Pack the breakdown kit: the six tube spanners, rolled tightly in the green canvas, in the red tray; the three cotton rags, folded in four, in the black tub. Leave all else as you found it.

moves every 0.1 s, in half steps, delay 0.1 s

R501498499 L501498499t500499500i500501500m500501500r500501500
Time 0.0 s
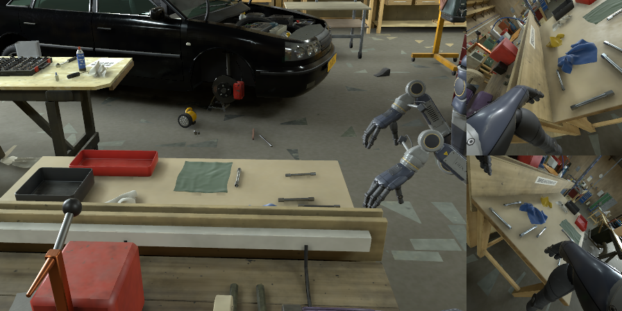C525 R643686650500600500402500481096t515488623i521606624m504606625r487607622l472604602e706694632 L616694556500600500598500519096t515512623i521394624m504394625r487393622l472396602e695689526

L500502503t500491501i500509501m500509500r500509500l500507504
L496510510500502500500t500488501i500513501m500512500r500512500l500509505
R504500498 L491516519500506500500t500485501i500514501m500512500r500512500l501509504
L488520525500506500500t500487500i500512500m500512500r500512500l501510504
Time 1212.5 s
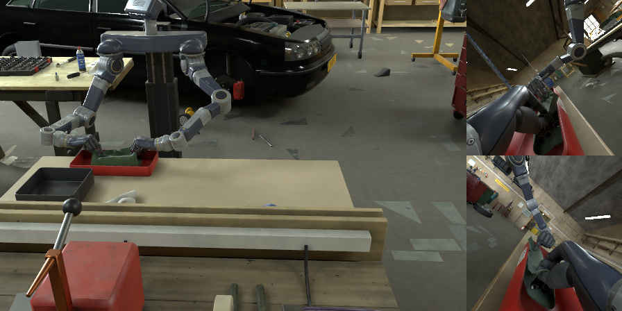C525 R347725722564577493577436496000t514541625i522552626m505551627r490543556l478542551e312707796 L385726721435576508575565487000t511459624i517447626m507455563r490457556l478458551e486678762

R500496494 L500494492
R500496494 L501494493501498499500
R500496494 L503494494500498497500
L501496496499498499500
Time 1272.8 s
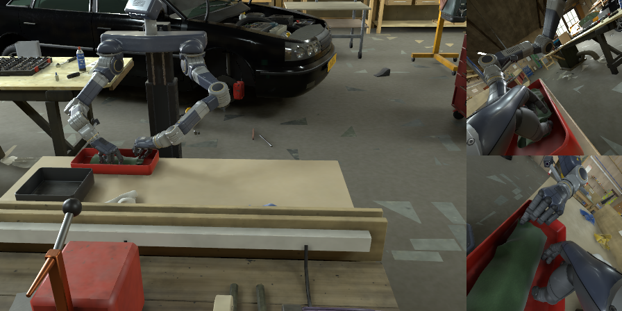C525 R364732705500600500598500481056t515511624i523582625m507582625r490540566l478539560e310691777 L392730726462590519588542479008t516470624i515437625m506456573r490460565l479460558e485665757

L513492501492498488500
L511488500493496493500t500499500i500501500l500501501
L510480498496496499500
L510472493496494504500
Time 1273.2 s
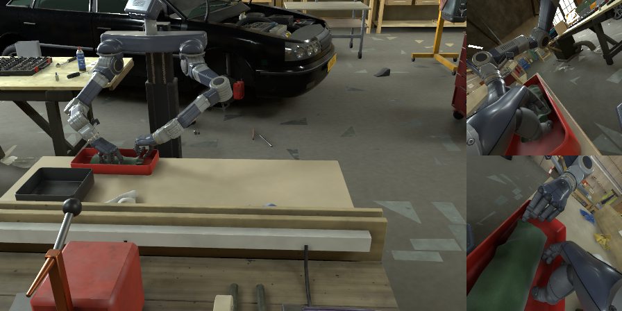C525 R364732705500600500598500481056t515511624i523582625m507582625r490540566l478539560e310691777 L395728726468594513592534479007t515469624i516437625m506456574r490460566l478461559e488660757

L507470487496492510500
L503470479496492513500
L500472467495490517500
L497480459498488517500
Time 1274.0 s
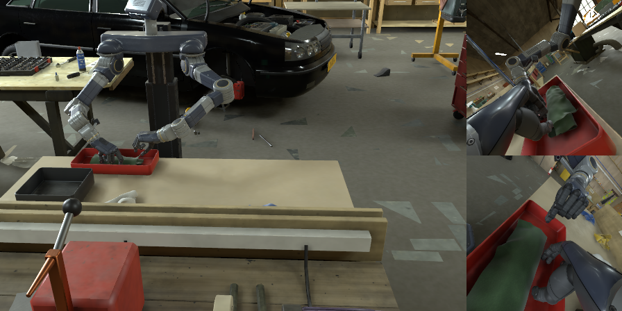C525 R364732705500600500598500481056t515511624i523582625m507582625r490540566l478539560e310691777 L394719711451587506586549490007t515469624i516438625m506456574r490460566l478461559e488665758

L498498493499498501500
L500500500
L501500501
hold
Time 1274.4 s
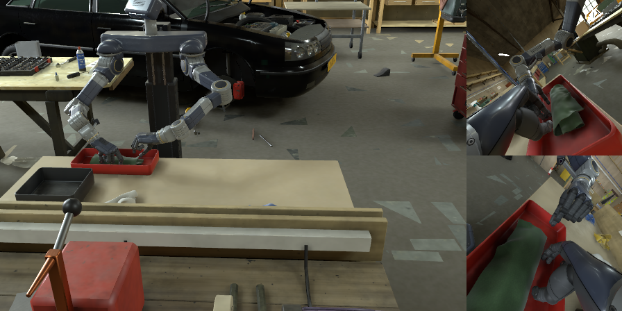C525 R364732705500600500598500481056t515511624i523582625m507582625r490540566l478539560e310691777 L394719710450587505586550490007t515469624i516438625m506456574r490460566l478461559e487666758

hold
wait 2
L496498507500500497500t500507500i500493500
L492498514501500493500t500515500i500484500
L489496520500498489500t500514500
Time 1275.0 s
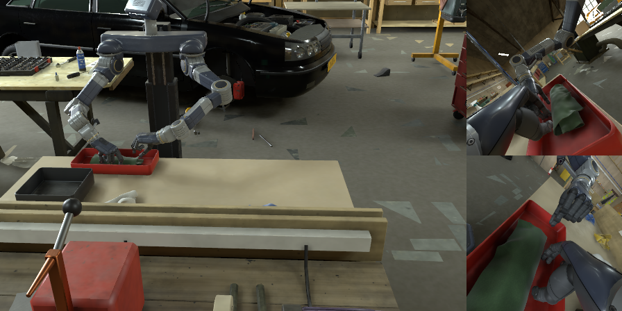C525 R364732705500600500598500481056t515511624i523582625m507582625r490540566l478539560e310691777 L393719710452587505587549490012t515473624i516434625m506456574r490460566l478461559e487664758

L490494523498498487500t500509500
L488494525498500487500
L487496526498500487500
L484498526498498487500
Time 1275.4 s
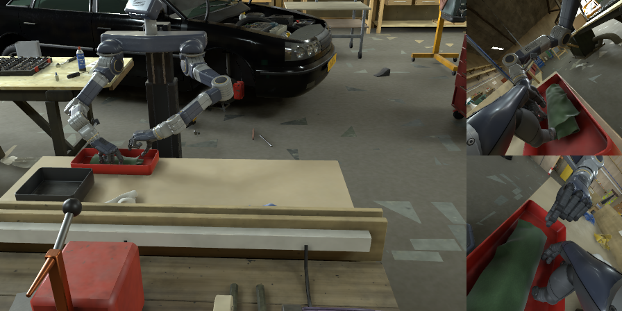C525 R364732705500600500598500481056t515511624i523582625m507582625r490540566l478539560e310691777 L391719715460592504591540491030t515484624i516422625m506456574r490460566l478461559e488658757

L485498525498498487500
L484500523499498486500
L482502522499498483500
L481504521499498483500
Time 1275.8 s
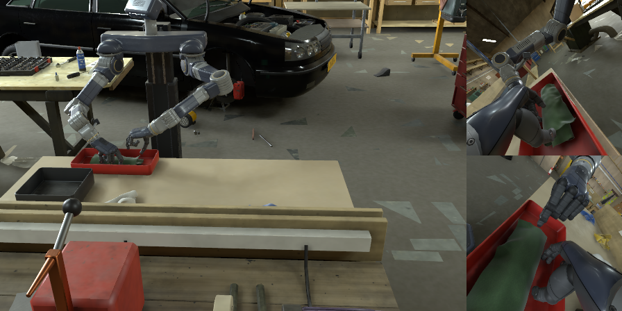C525 R364732705500600500598500481056t515511624i523582625m507582625r490540566l478539560e310691777 L388719720470595503595530492030t515485624i516422625m506456574r490460566l478461559e485650755

L481504521498498485500
L481504521498498485500
L481504521498498482500
L480504519498498482500
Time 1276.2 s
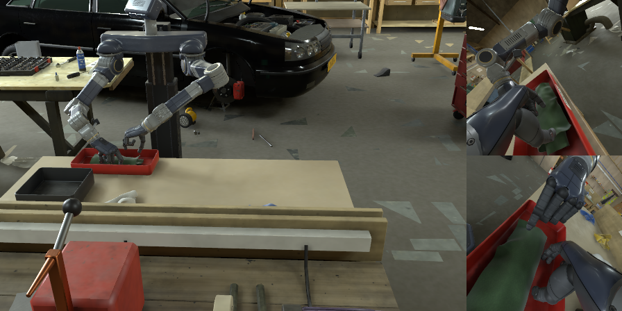C525 R364732705500600500598500481056t515511624i523582625m507582625r490540566l478539560e310691777 L384720724482598502598518493030t515485624i516422625m506456574r490460566l478461559e478640752

L480506519499500483500
L482510516498500485500
L485514513498498487500
L491518510498498490500
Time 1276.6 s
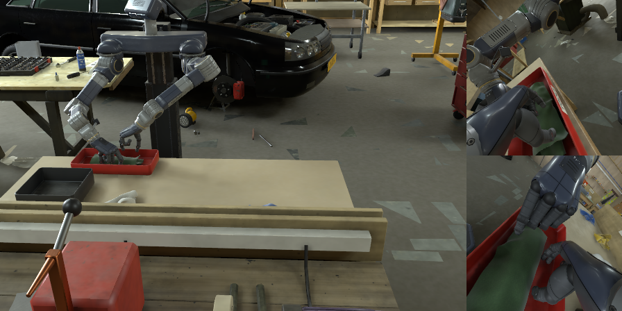C525 R364732705500600500598500481056t515511624i523582625m507582625r490540566l478539560e310691777 L380723727495600501600505494030t515485624i516422625m506456574r490460566l478461559e469633750

L495522506500500492500
L497522503
L499524504
L502524504499500499500
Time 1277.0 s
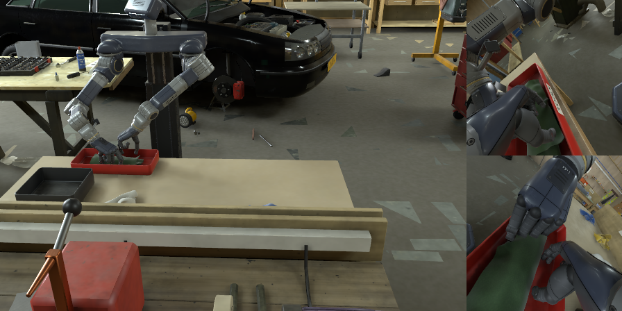C525 R364732705500600500598500481056t515511624i523582625m507582625r490540566l478539560e310691777 L379728728500600501600500494030t515485624i516422625m506456574r490460566l478461559e465635749

L502520504
L500514503
L500510503
hold
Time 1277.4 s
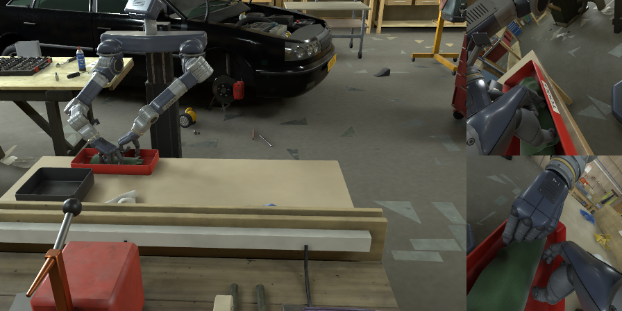C525 R364732705500600500598500481056t515511624i523582625m507582625r490540566l478539560e310691777 L379732728501600500600499494030t515485624i516422625m506456574r490460566l478461559e464637748

hold
hold
R500500506 L500498500501500501500
R502500507503498500500 L500498500504500501500
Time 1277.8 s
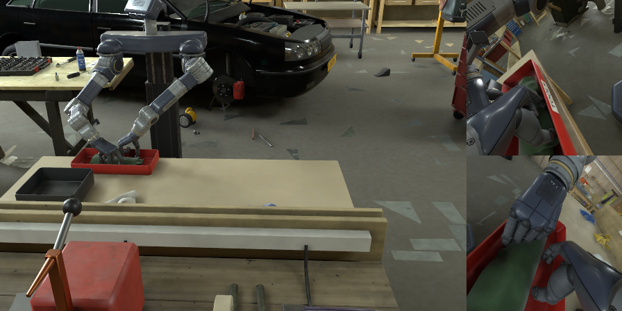C525 R364732705500600500598500481056t515511624i523582625m507582625r490540566l478539560e310691777 L379732728500600501600500494030t515485624i516422625m506456574r490460566l478461559e464637748

R502500507507498498500 L503498503504500501500
R502498510510500498500 L502500507506500500500
R500500511508500500500 L500502508506500500500
R500500511508500500500i501500500 L500500508508500500500
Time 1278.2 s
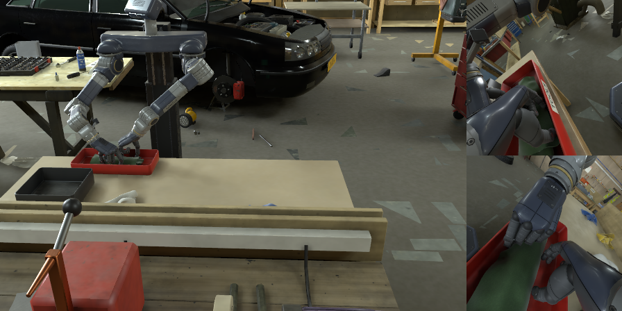C525 R364732707501600506598500482056t515511624i523583625m507582625r490540566l478539560e310691776 L379732729500600505600500494030t515485624i516422625m506456574r490460566l478461559e464639748

R502500510510500498500 L502500510i499500500
R502500510510500498500i501499500 L502498510506500500500
R502500510507498498500i501499500 L502498507
R500498508 L502498504503500500500
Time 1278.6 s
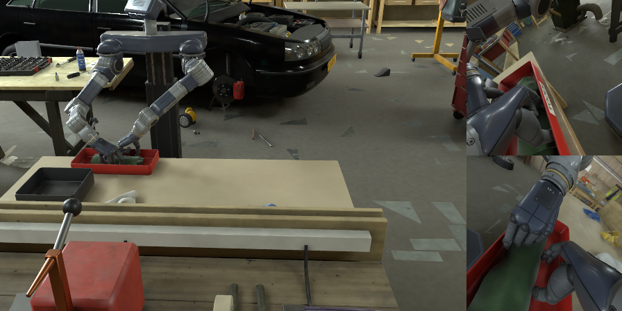C525 R364732709503599513598500482056t515511624i524582625m507582625r490540566l478539560e311690775 L379732731500600509600500494030t515484624i515422625m506456574r490460566l478461559e464639748

R500498506503500500500 L502494504503500500500
L500490503
R502500504 L500486503
L500484506
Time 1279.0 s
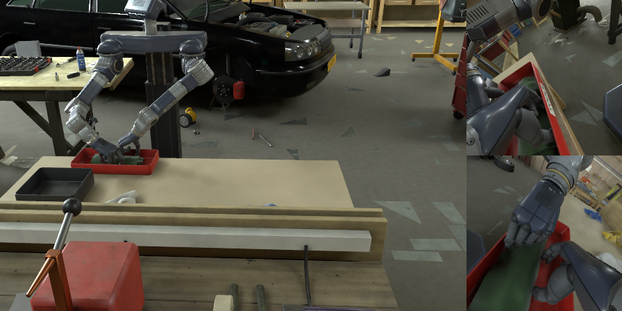C525 R364732709503599514598500482056t514511624i524582625m507582625r490540566l478539560e311690775 L379731731500599511600500494030t515485624i515422625m506456574r490460566l478461559e464639748

R500500506 L502482504497500500500
R502500507 L500480503
R500500508t501500500 L501480501496500502500
R500500508t501500500 L504480501496500504500
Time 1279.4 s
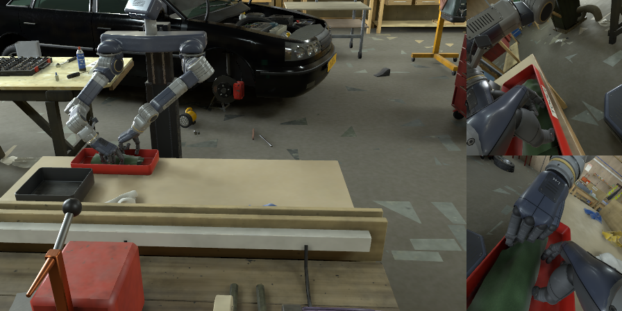C525 R364732710503599514598500482056t515511624i524582625m507582625r490540566l478539560e311691776 L379727731500600509600501494030t515485624i515422625m506456574r490460566l478461559e465635749

R500500511t502500501 L508478500496500507500
R502500513499500501500 L510476501496500510500
R502498513 L514476499495500512500
R502498513496500502500t501500500 L517478499496500513500
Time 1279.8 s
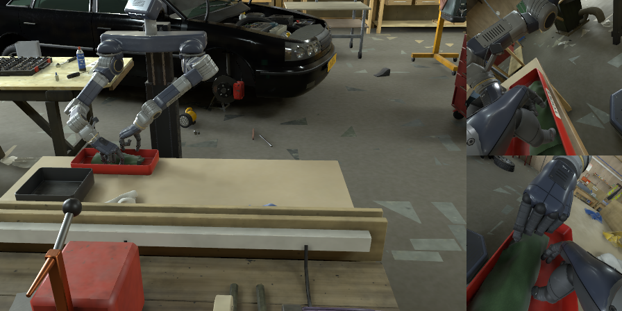C525 R364732712502599513598500482056t515511625i524582625m507582625r490540566l478539560e310692778 L381722731493600505600507494030t515485624i515422625m506456574r490460566l478461559e472634751

R502500513494500500500i500500501 L520482496495498514500
R502500510494500500500 L522486496492498514500
R502500510 L522490493495500514500
R500498508496500502500 L521492492499500513500
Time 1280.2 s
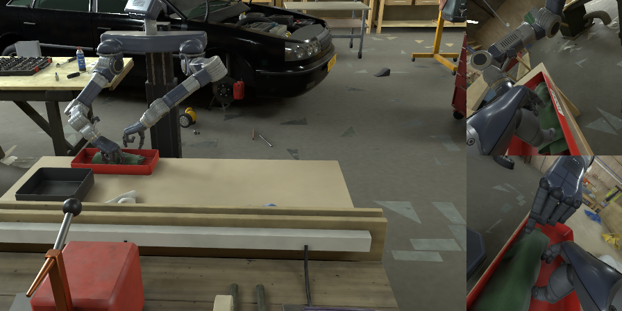C525 R364732714502600509598500482056t515511625i523582626m507582625r490540566l478539560e309694780 L386719729481598501598519494030t515485624i515422625m506456574r490460566l478461559e482638754

R500500506 L515494492502500510500
Ri501500499 L510496495500500506500
L504498498500500503500
Rt500500499
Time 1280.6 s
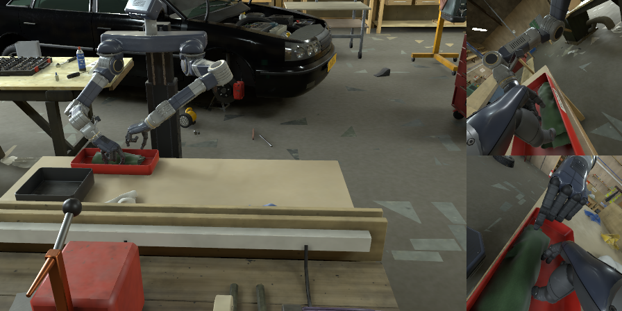C525 R364732714501600508598500482056t515511625i524582625m507582625r490540566l478539560e309694781 L387718728477597501597523494030t515485624i515422625m506456574r490460566l478461559e486642756

hold
hold
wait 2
R497492497499498499500t500504500i500497500m500497500 L504500496499500504500t500496500i501503500
R494482492496498499500t500512500i500488500m500488500 L508500488500500508500t500488500i501512500
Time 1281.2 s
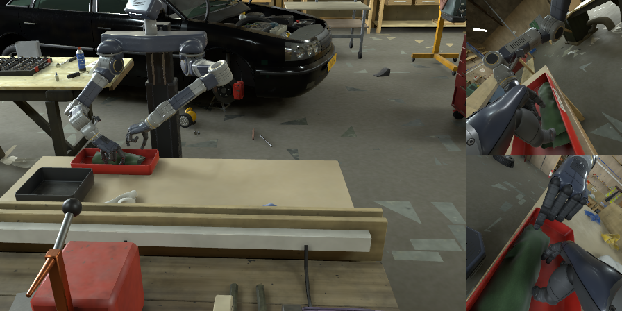C525 R364732714501600508598500482056t515511624i524582625m507582625r490540566l478539560e309694781 L387718727477597502597523494030t515484624i515422625m506456574r490460566l478461559e487643756

R491472489494498495500t500512500i500488500 L509502481502500513500t500488500i500512500
R486464492491496489500t500511500i500488500m500488500 L510502477501502514500t500499500i500503500
R479466497492494485500t500509500i500495500m500495500 L510502477499504516500t500492498i500508498m500500499r500499499l501500499
R473470500492494482500t500503500i500495500m500495500 L511502480501504514500t500498500i500504500m500501500r500499500l501500500
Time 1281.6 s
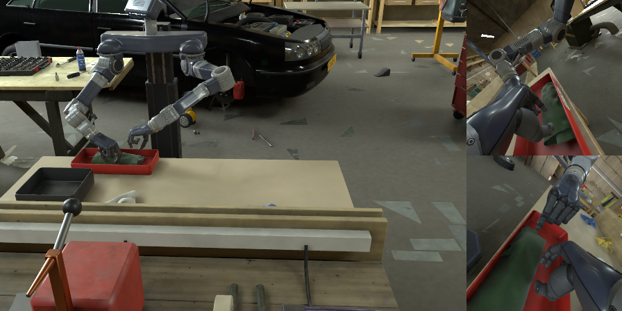C525 R362726711507600503599493485029t515525624i524568625m507569625r490540566l478539560e307693781 L389718723468595502594532493016t515475625i515432625m506456574r490460566l478461559e490653758

R466480501495494479500t500502500m500497500 L511502480502502513500t500497500
R461488504496494478500t500499500i499500500m500499500 L509502481500502511500t500497499i500503499
R458492505495496476500t501510498i499495499m499495498r500500499l501501499e488502513 L508504483500502511500t501484496i502515495m500500498r500500497l500499498
R458492505495494476500t500501500i500499500m500499500r500501500l501500500 L508502483502502510500t500498500i500503500m500499500r500501500l500500501
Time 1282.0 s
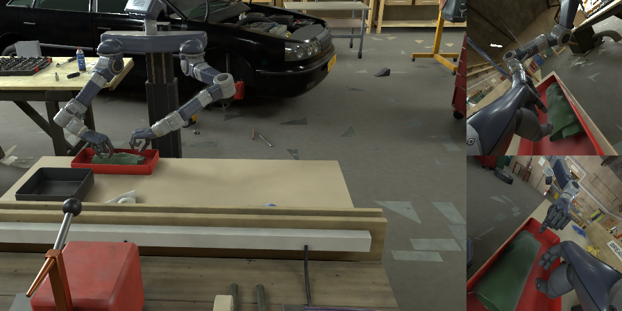C525 R355722711523597500597477489023t515527624i523566625m507565625r490540566l478539560e305694785 L391719718459591504591541492006t515469623i516438624m506457574r490459566l479461559e490660759

R459492503495494476500t500505499i500497499m500497499r500500499l500500499 L506502484502502510500t501495499i501506499m500499498r500500498l500500499
R459492503496494478500t501512496i499493498m500493498r500500497l500500498 L505502483500504508500t499508502i498491502m500500501r500500501l500500501
R456496503498494479500t500501500i500499500m500499500r500499500l500501500 L508504480499502510500i499492502m500500501r500500501
R456500503498494479500t499494502i501503501m500504501r500500502l500500501 L508504480500502511500i499492502l500500501
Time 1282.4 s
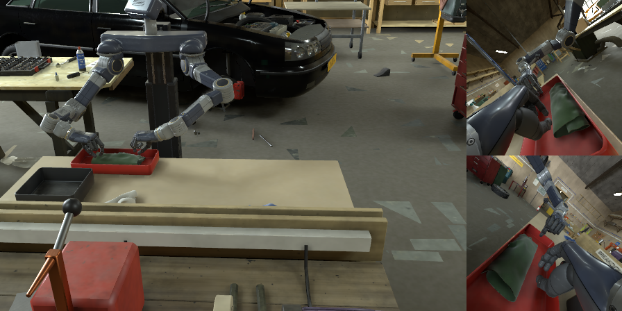C525 R346720712540591498591460495006t516538621i523559624m506559623r490540564l479539558e304694785 L392720714452588505587548490002t515467623i516441624m506457573r490460565l479461559e488665759

R461502504498494479500r500500502 L508504483502502510500
R466502504501494482500m500503501 L506504484500502508500
R473500502501496487500 L507502487502502507500
R483500504500498492500 L504500493500500506500
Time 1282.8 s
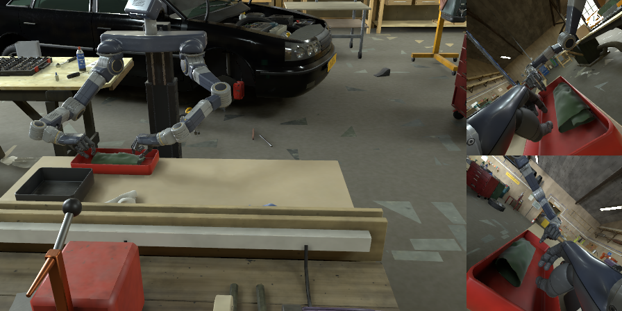C525 R338721712554584499584446498019t515530624i524564625m506565625r490540566l478539559e304691782 L393721709446584507583554489009t515470624i515436625m506456574r490460566l479461559e485670758

R493500505 L501500499500500503500
hold
R501498501500498500500 L501498501
hold
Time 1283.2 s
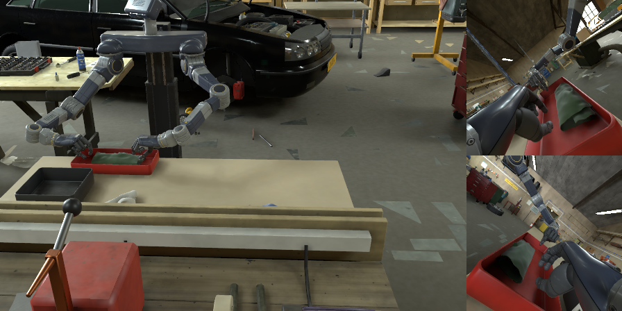C525 R336721712556583499583444499020t515529624i524564625m506565625r490540566l478539560e304690782 L393721709444583507582556489009t515470624i515436625m506456574r490460566l479461559e485670758

hold
R509496505500502506500t500496500i500505500m500504500
R519494509500504511500t500487500i500513500m500513500
R527494512501504517500t500483500i500517500m500517500
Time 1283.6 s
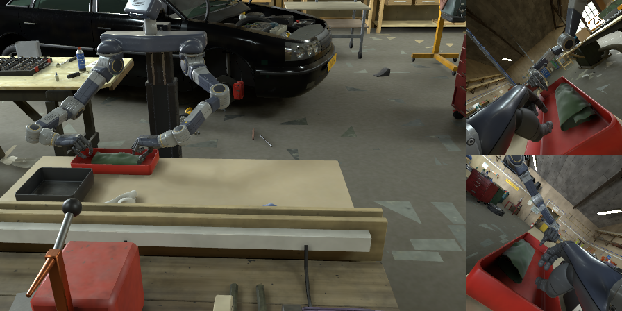C525 R337721712554584500584446499025t514527624i524566625m506567625r490540566l478539560e303692783 L394721708445583507582556489009t515470624i515436625m506456574r490460566l479461559e485670758

R534492513501506520500e494516521
R537492513499506521500e492514520
R537494513501506520500e496510516
R537496513501506520500
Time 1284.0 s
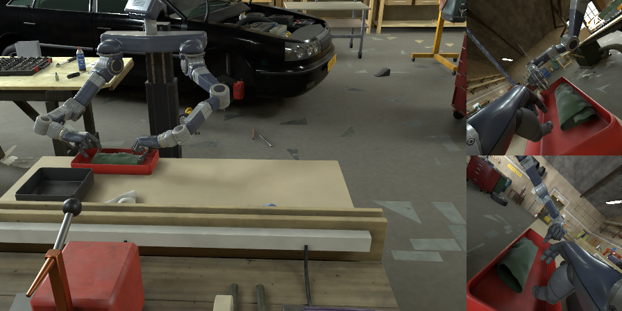C525 R344720714541591498591459495055t514512624i524581625m506582625r490540566l478539560e302695788 L394721709445583507582556489009t515470624i515436625m506456574r490460566l479461559e485670758

R536498511501506520500
R536500511502506518500
R536502511502506518500
R536502511502506521500
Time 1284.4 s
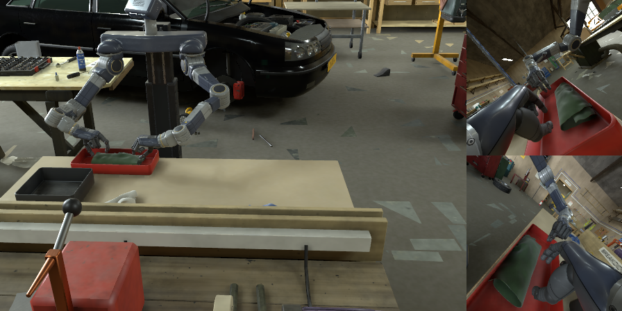C525 R351720716527596498596473490056t514511624i524582625m506582625r490540566l478539560e303697790 L394721709445583507582556489009t515470624i515436625m506456574r490460566l479461559e485670758

R536502511502506521500
R536502511502506518500
R537504510502506518500
R536508508502506518500
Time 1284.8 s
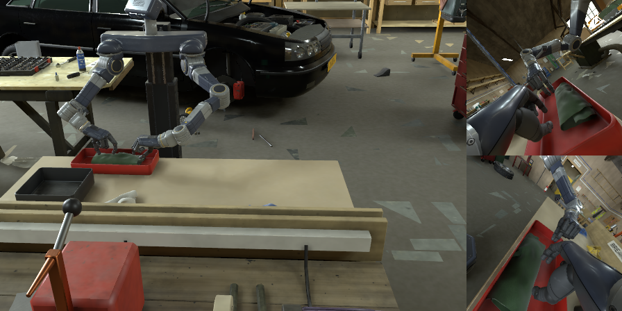C525 R358721718511599499598489485056t514511624i524582625m506582625r490540566l478539560e304697788 L394721709445583507582556489009t515470624i515436625m506456574r490460566l479461559e485670758

R533512509502506515500
R526516507500504511500
R517520505500502508500e503498494
R509518502
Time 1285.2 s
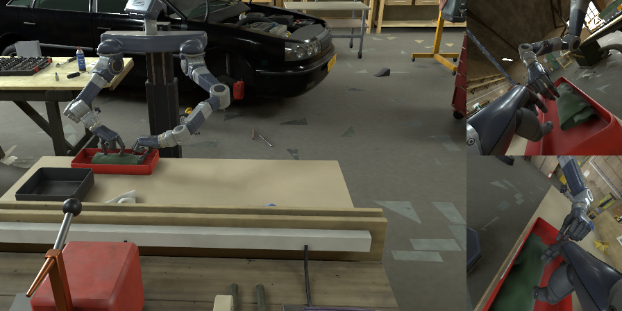C525 R364724720500600500598500482056t514511624i524582625m506582625r490540566l478539560e305696786 L394721709445583507582556489009t515470624i515436625m506456574r490460566l479461559e485670758

R503512503
R500506503
hold
hold
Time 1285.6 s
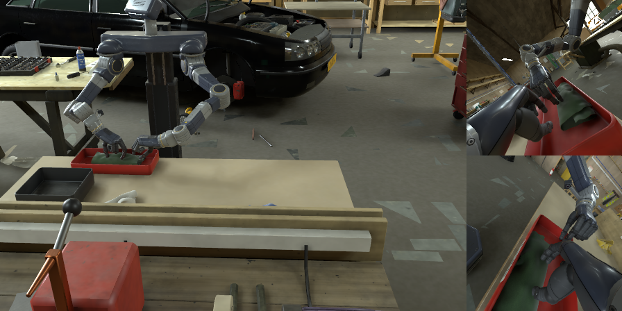C525 R365727720499600500598501482056t514511624i524582625m506582625r490540566l478539560e305697787 L394721709445583507582556489009t515470624i515436625m506456574r490460566l479461559e485670758

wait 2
R501500501
R501502501
R500502503
R500502503
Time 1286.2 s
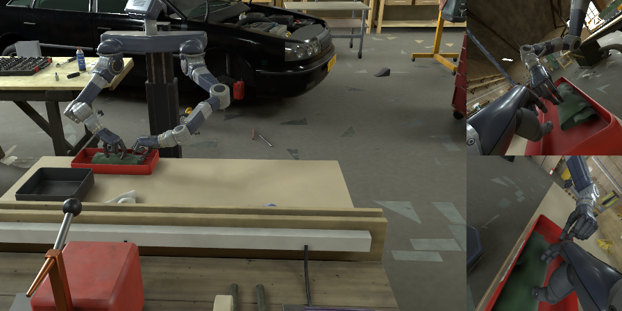C525 R365727720500600500598500482056t514511624i524582625m506582625r490540566l478539560e306697787 L394721709445583507582556489009t515470624i515436625m506456574r490460566l479461559e485670758

R500502503
R500502503
R499502501
R499502501
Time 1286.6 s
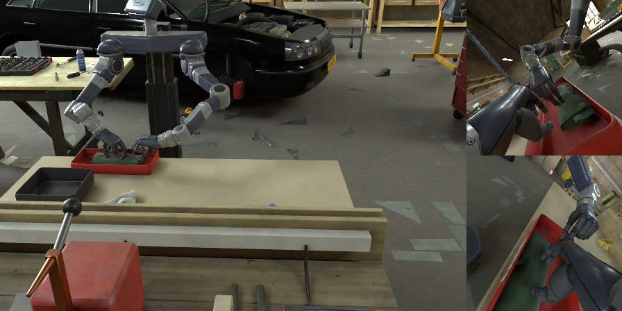C525 R365728720500600500598500482056t514511624i524582625m506582625r490540566l478539560e306697787 L394721709445583507582556489009t515470624i515436625m506456574r490460566l479461559e485670758

R501502501
R501502501
Rt501500500
hold
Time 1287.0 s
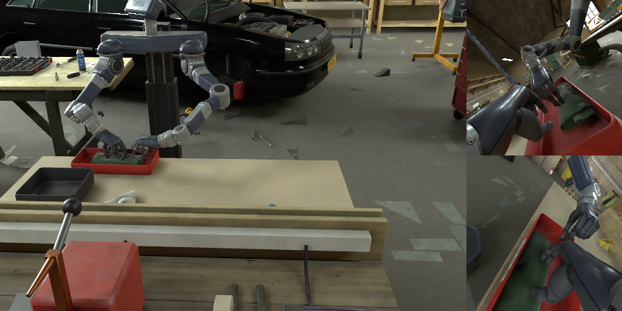C525 R365728720500600500598500482056t515511624i524582625m506582625r490540566l478539560e306698787 L394721709445583507582556489009t515470624i515436625m506456574r490460566l479461559e485670758

hold
R500500503
R500502503
hold
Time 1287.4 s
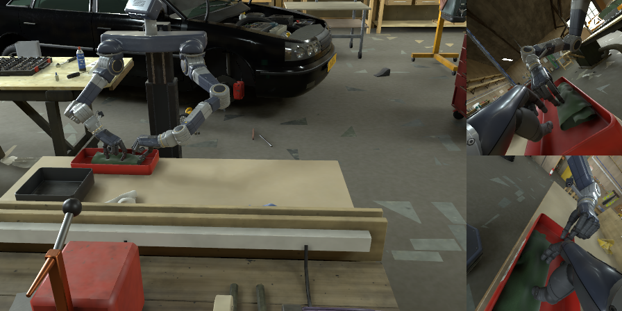C525 R365729720499600500598501482055t515511624i524582625m506582625r490540566l478539560e306698787 L394721709445583507582556489009t515470624i515436625m506456574r490460566l479461559e485670758

hold
R499502501
R500502500
R500502497
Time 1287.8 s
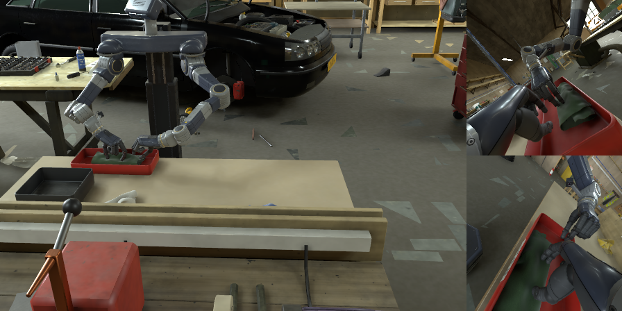C525 R365729719500600500598500482056t515511624i524582625m506582625r490540566l478539560e306698787 L394721709445583507582556489009t515470624i515436625m506456574r490460566l479461559e485670758

R500502494
R500502492
R498502490
R498502490
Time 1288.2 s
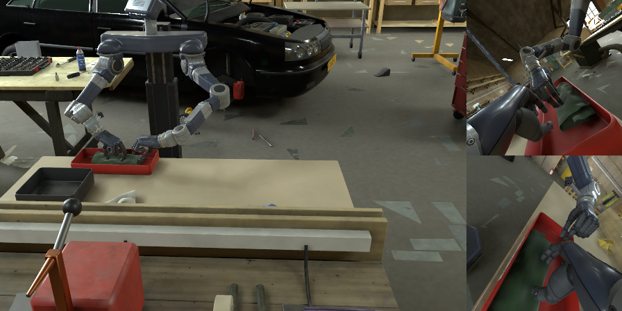C525 R365729718500600500598500482055t516511624i524582625m507582625r490540566l478539560e306697786 L394721709445583507582556489009t515470624i515436625m506456574r490460566l479461559e485670758

R500502489
R500502489m499500501
R498500490t499500500i499501500
R498502490
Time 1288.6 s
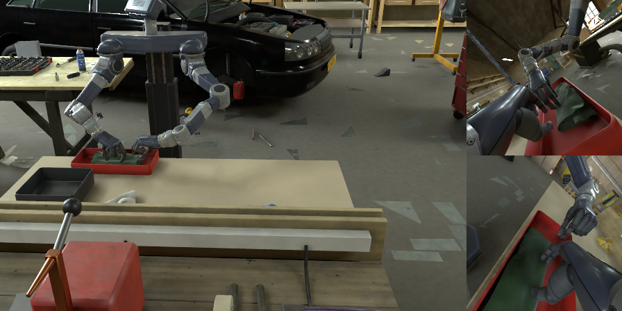C525 R365729715500600500598500482055t516511624i524582625m506582625r490540566l478539560e307696784 L394721709445583507582556489009t515470624i515436625m506456574r490460566l479461559e485670758

R500502489m500501501
R500502489t498500500
R500502489
R498502490i501500501m500501500
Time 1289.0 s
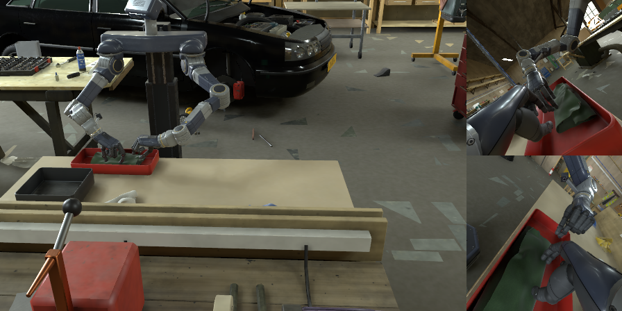C525 R365729713500600500598500482056t515511624i523582625m506583626r490540566l478539560e308695782 L394721709445583507582556489009t515470624i515436625m506456574r490460566l479461559e485670758

R498502490
R500502492m500500499
R498502493
R500502494
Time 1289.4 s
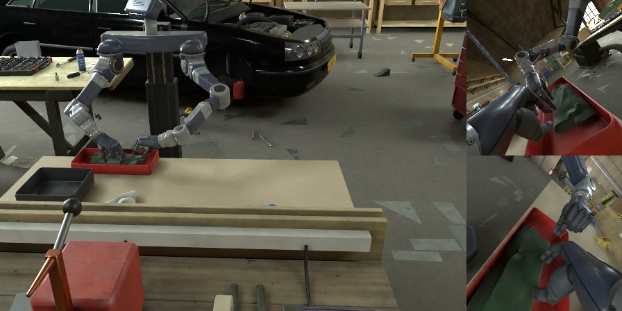C525 R365729711500600500598500482056t514511624i525582626m506583625r490540566l478539560e308694781 L394721709445583507582556489009t515470624i515436625m506456574r490460566l479461559e485670758

R500502497t501500500i499501500
hold
hold
R500502500
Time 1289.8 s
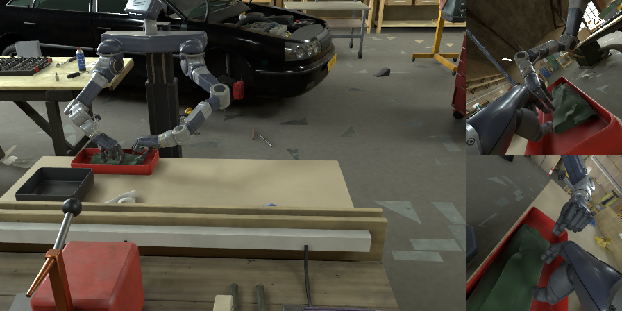C525 R365729710500600500598500482056t515511624i524582626m506583625r490540566l478539560e309693780 L394721709445583507582556489009t515470624i515436625m506456574r490460566l479461559e485670758

hold
Ri500501499
hold
hold
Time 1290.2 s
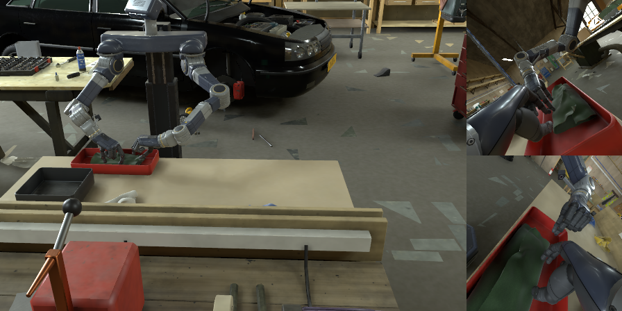C525 R365729710500600500598500482056t515511624i524583625m506583625r490540566l478539560e309693780 L394721709445583507582556489009t515470624i515436625m506456574r490460566l479461559e485670758

hold
R499490501t500509500i500491501m500492500
R497478503t500512500i500488501m500488500
R490468502498498493500t500512500i500488500m500488500
R480466501497494486500t500510500i500493500m500490500
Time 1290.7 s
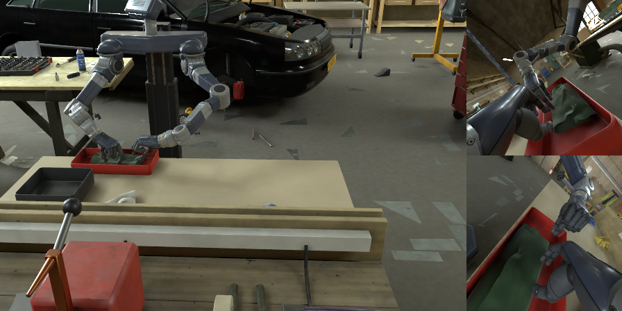C525 R364725710502600500598498482035t515522624i524572626m506572625r490540566l478539560e308693780 L394721708445583507582556489009t515470624i515436625m506456574r490460566l479461559e485670758

R469470501496494480500t500502500i500495500m500495500
R465480503498494479500t500503500i500496500m500496500
R461488504496494478500t500504499m500498499
R458494505498492476500t501515496i499493498m500493497r500501498l501500498
